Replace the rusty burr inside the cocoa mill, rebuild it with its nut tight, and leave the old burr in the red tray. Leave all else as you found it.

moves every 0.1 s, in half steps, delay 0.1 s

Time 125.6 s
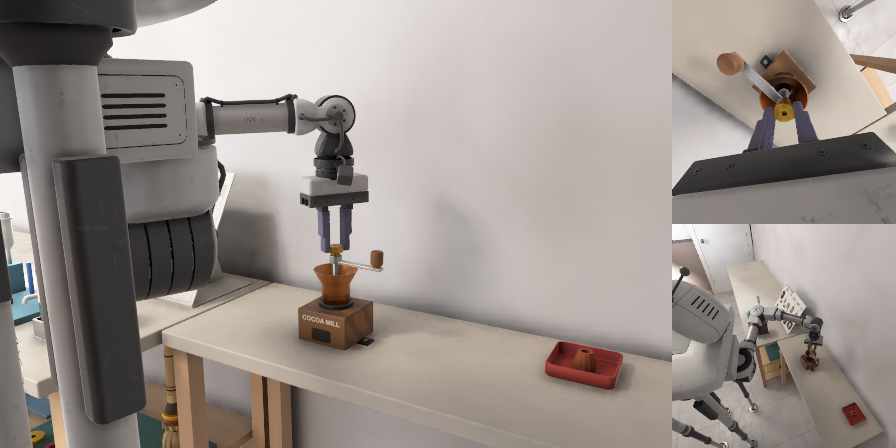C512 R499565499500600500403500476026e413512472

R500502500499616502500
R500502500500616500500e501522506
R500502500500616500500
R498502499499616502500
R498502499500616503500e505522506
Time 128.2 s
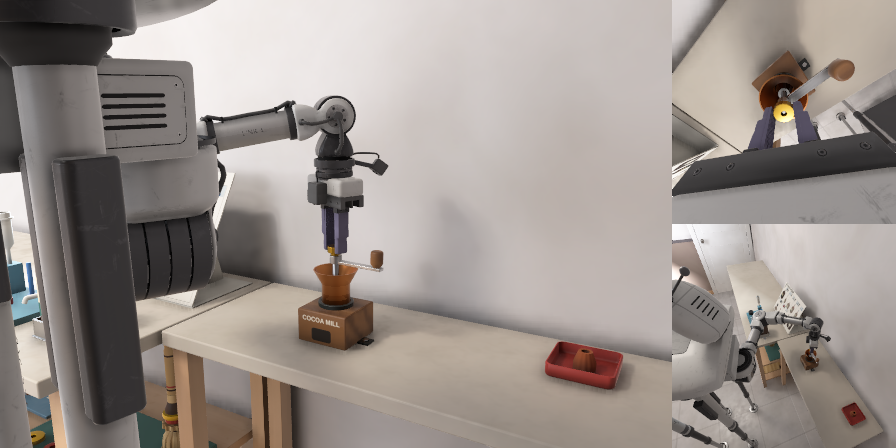C512 R499565499500600500555500416026e414521474

R500502500500466500500
R500500500500432500500e500484497
R500498500500400500500
R500498500500384500500e499474494
R500500500500382500500
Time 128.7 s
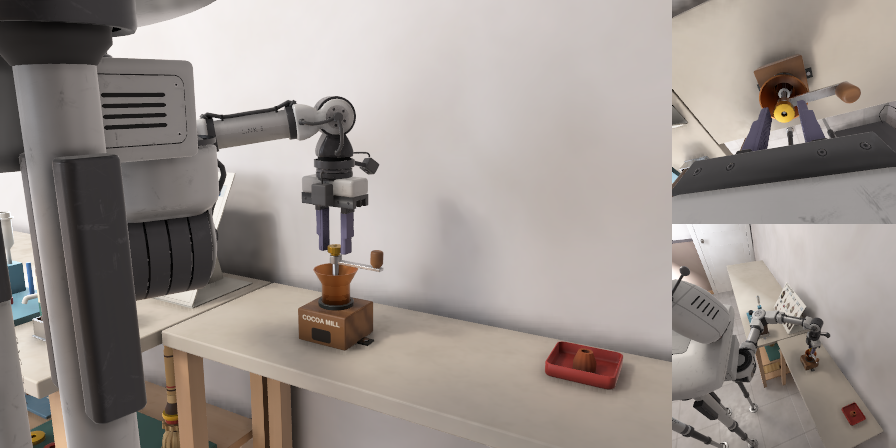C512 R499565499500600500591500459037e414518474

R500500500500382500500e500470493
R500500500501380498500
R500500500501380498500e497468490
R500500500500382500500
R500500500500382500500e503468492
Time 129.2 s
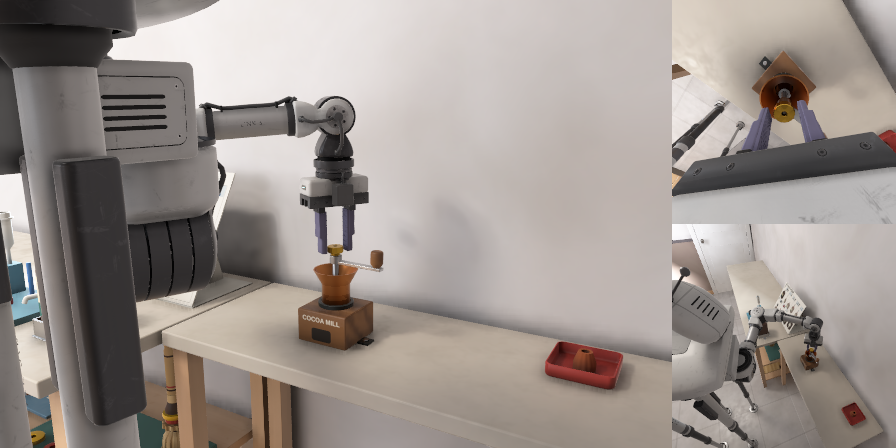C512 R499565499500600500580500560037e413511471

R503500500500380500500
R500500500500380500500e503466490
R500500500500382500500e501488496
R500500500501382498500
R500500500501380498500e500500500
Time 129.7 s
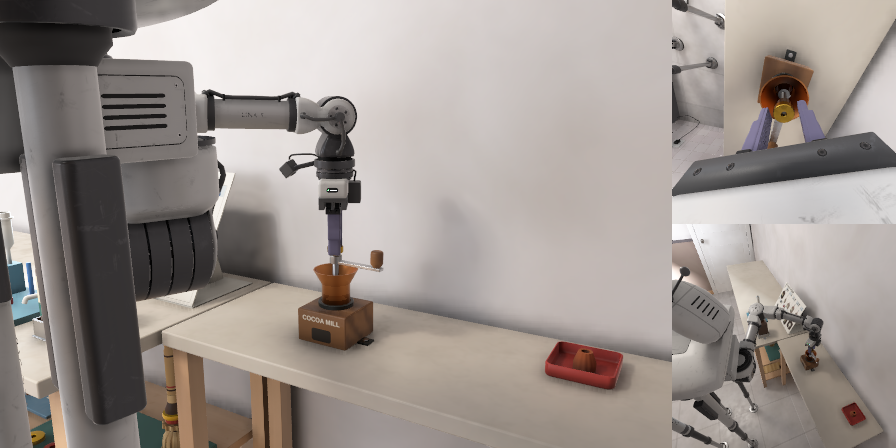C512 R499565499500600500485500599037e414505470

R500500500500380500500e496508502
R500500500498380499500
R500500500498382499500
R500498500500382500500e500498500
R500500500500380500500
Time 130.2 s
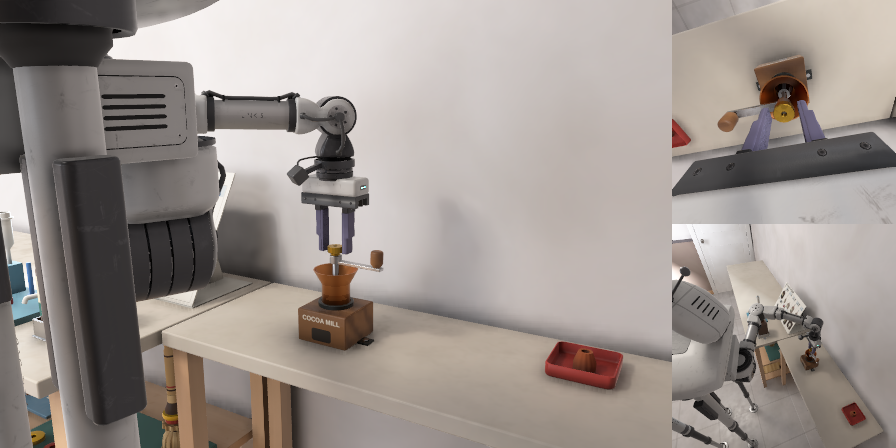C512 R499565499500600500406500534037e414505470

R500502500501388498500e498512503
R500500500500428500500
R500500500500472500500
hold
hold
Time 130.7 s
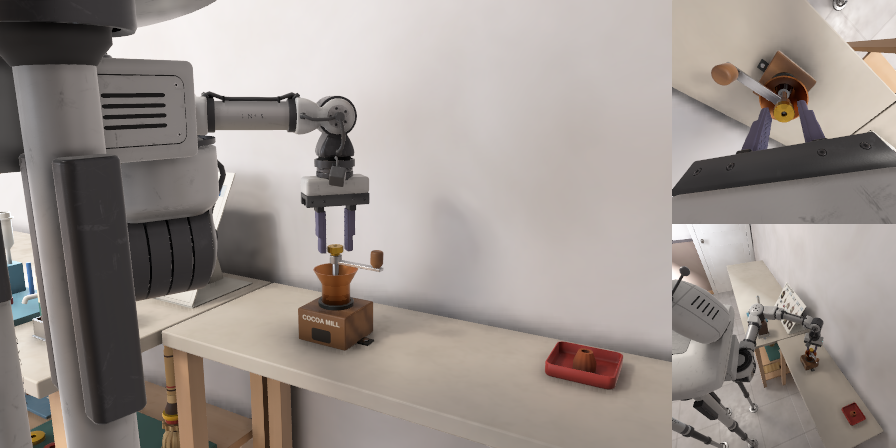C512 R499565499500600500404500471037e414506470

hold
hold
hold
R500502500
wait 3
R500500500500502500463
R500500500500506500500
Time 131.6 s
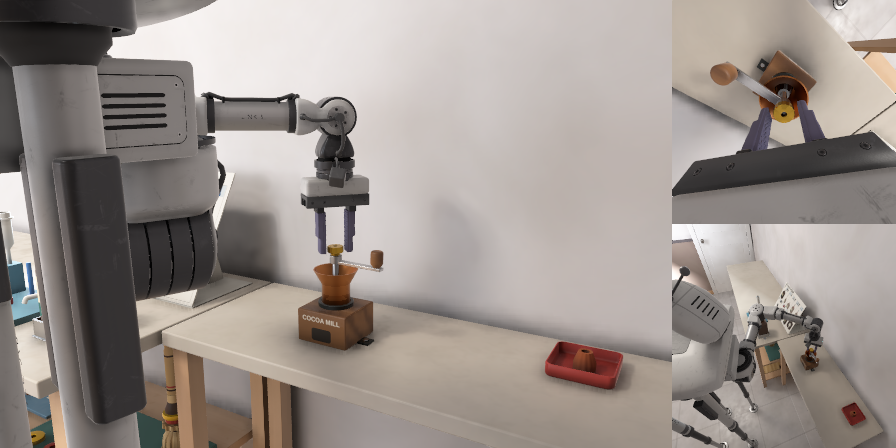C512 R499565499500600500404500471037e414506470

R500500500500516500500
R500500500500532500500
R500500500500562500500
R500500500500590500500
R500500500500606500500e500528507
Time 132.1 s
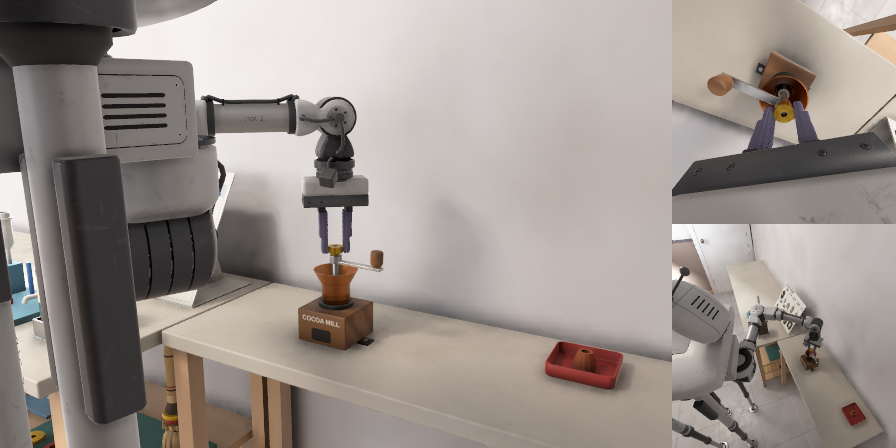C512 R499565499500600500400500505027e413511472

R500500500499610502500
R500500500499608502500e502522507
R500500500500608500500
R500500500500608500500e499520504
R500500500500610500500
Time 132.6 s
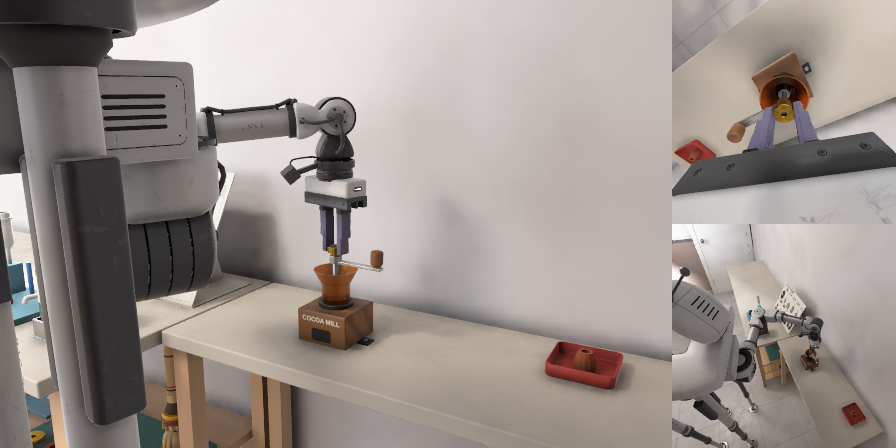C512 R500565499500600500448500585027e414517473

R499500502500610500500e504520505
R499500502502608501500
R499500502502608501500e502518504
R499498502502608501500
R499498502502608501500e500486497
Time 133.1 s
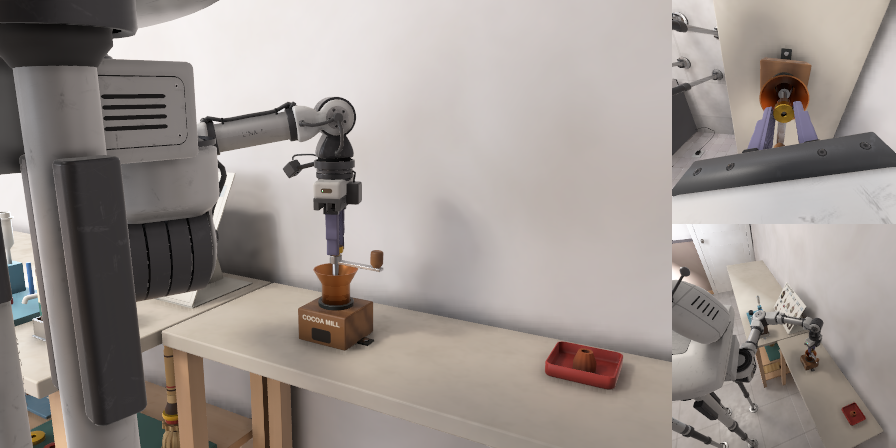C512 R500565499500600500542500591027e414523475

R499498502502608501500e498480496
R499498502502610501500e497492498
R499498502500608500500
R499498502500594500500e505512504
R499498502502578501500e501488498
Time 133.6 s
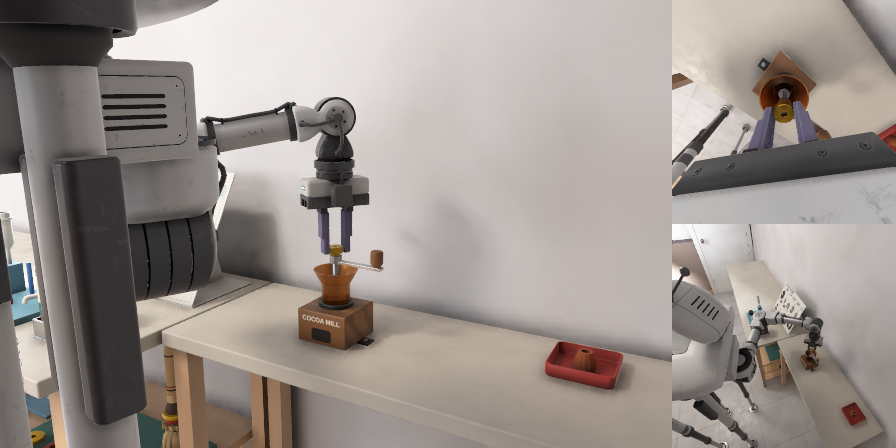C512 R499565499500600500598500517027e414523475

R499498502502560501500e495472494
R499498502502542501500
R499498502500522500500
hold
hold
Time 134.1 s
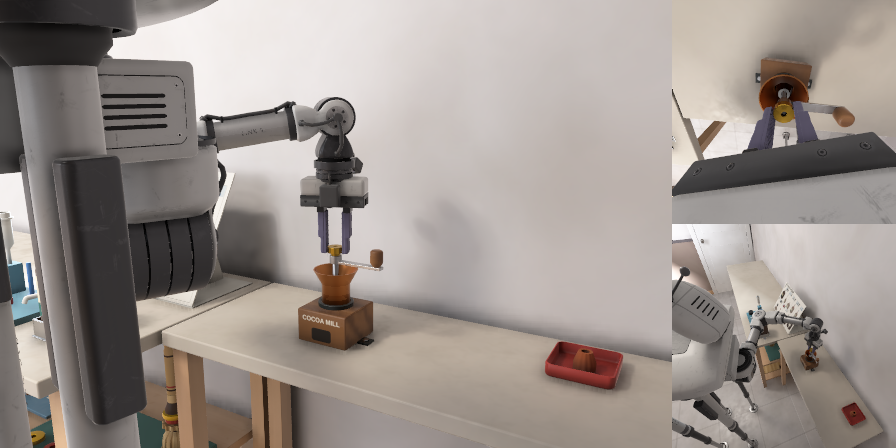C512 R499566499500600500597500477027e414521474

R499498502502522501500e498496499
R499498502502546501500
R499498502500556500500
R499498502500556500500e503506502
R499498502502556501500
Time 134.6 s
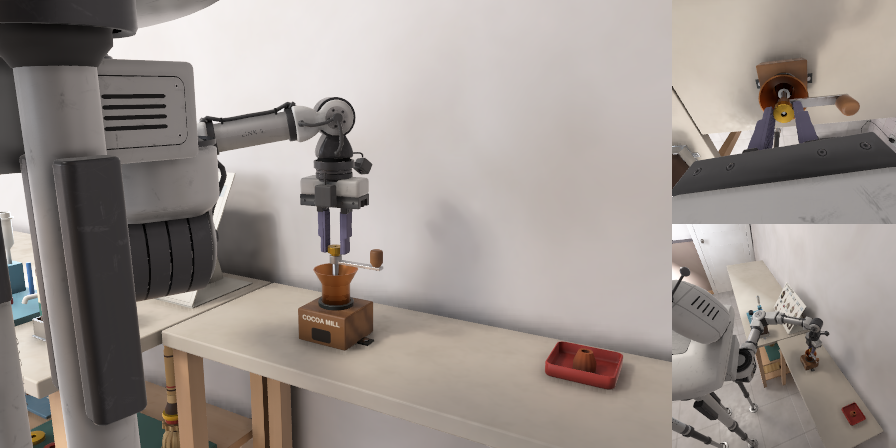C512 R499566499500600500586499449027e414522474

R499498502502558501500
R500498500500560500500e502506501
R500498500499556502500
R500498500500534500500
R499500502500514500500
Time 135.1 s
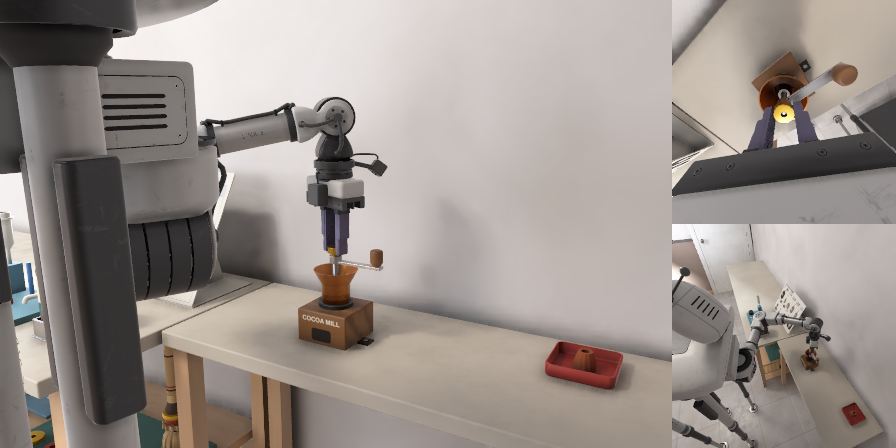C512 R499565499500600500552500414026e414524475

R500500500500500500500
hold
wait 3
R500500500500504500500
R497500500500510500500
R497500500502516501500
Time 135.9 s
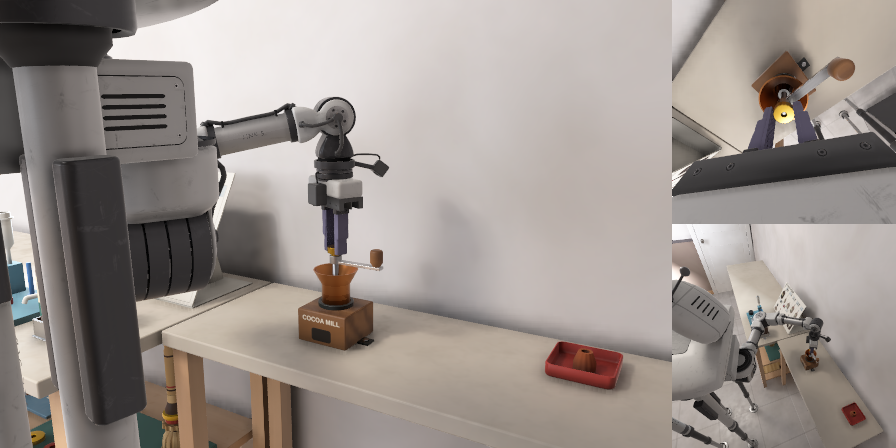C512 R500565499500600500550500413026e414524475

R497500500502516501500
R500500500499512502500
hold
hold
R499498502500504500540
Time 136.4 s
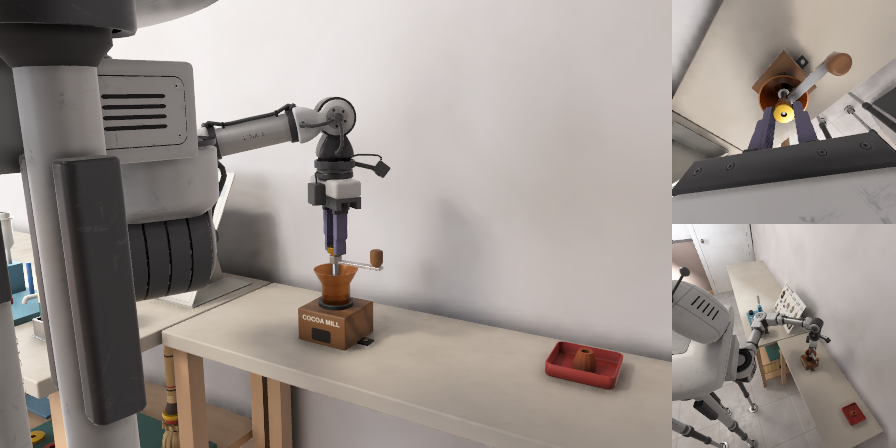C512 R499565499500600500543500410026e415525475

R499498502500504500540
R499498502500502500540
R500498500500502500535
hold
R501498498
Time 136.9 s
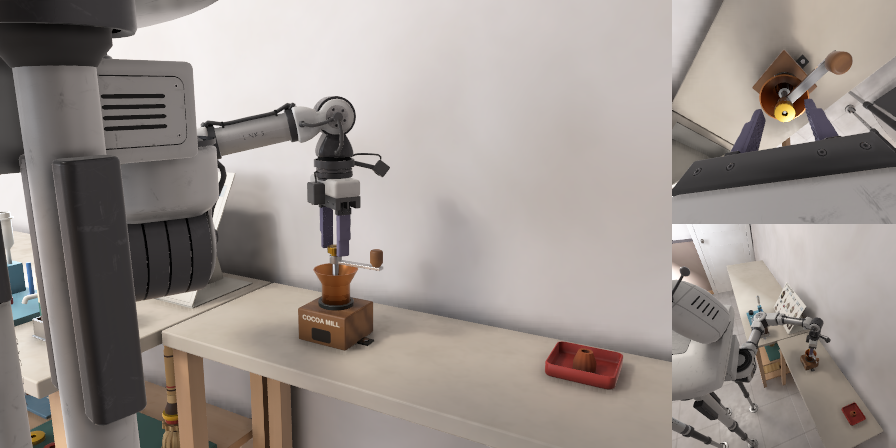C512 R499565499500600500542500409066e415525475

R500488500
R500472500
R498448499500498500500e502468497
R500426497500494500500e503436490
R498416493500482500500e502414481
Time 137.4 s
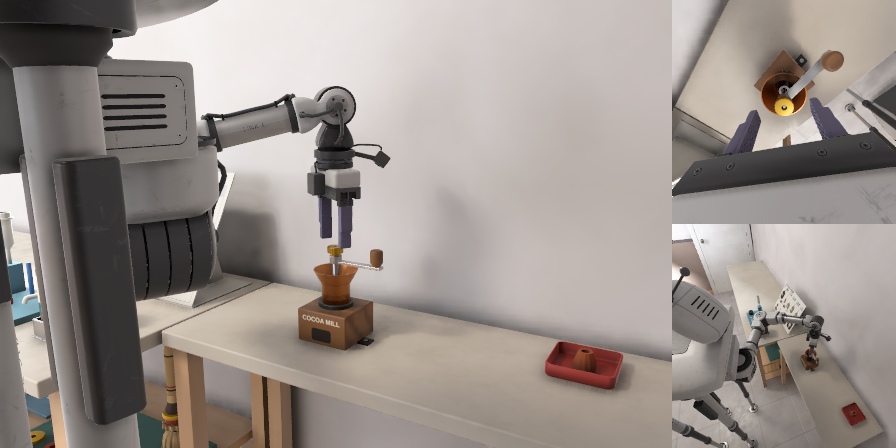C512 R499557499500600500542500409070e415517474

R495416486500470500500e499424479
R488428473500466500500e491446478
R485444461500468500500e484460478
R485466461500478500500
R488484470500488500500
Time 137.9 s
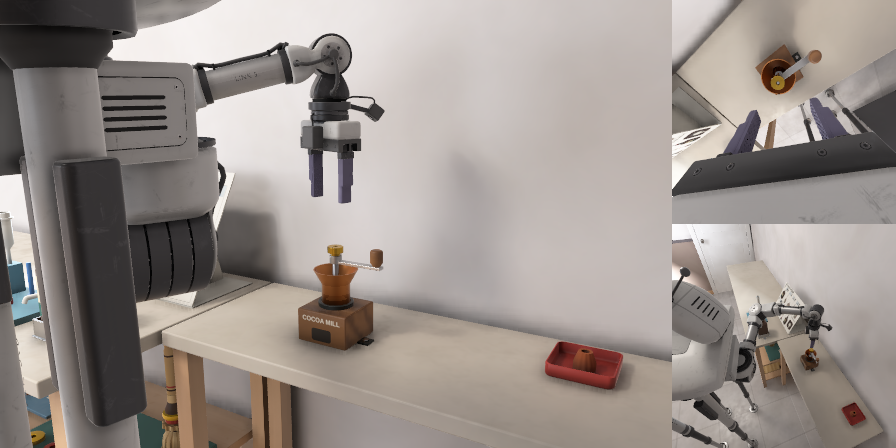C512 R497539493500600500564500423070e413503469

R492498484500494500500
hold
hold
hold
hold
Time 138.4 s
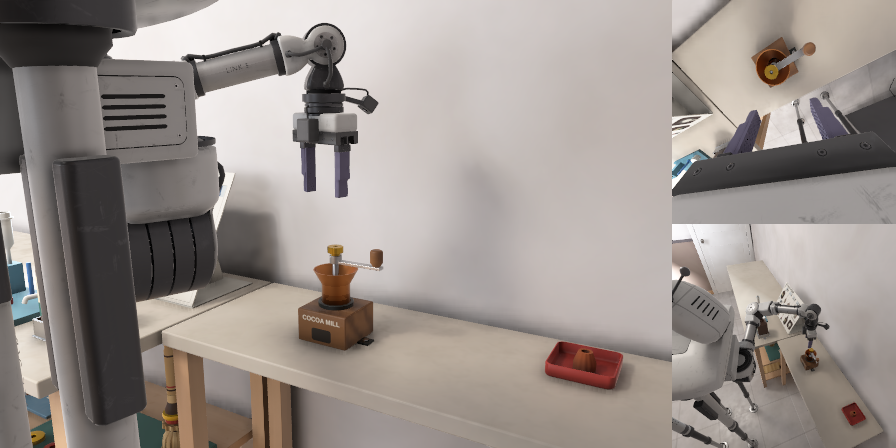C512 R496538490500600500567500425070e411503468

hold
hold
hold
hold
hold
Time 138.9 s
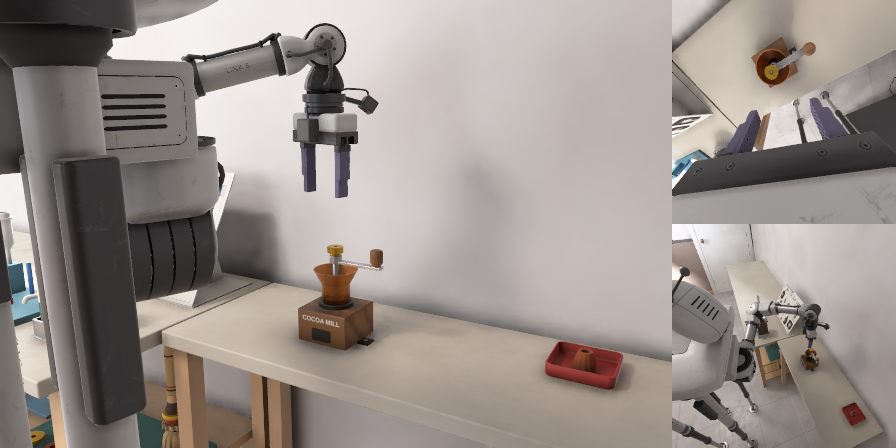C512 R496538490500600500567500425070e411503468

done
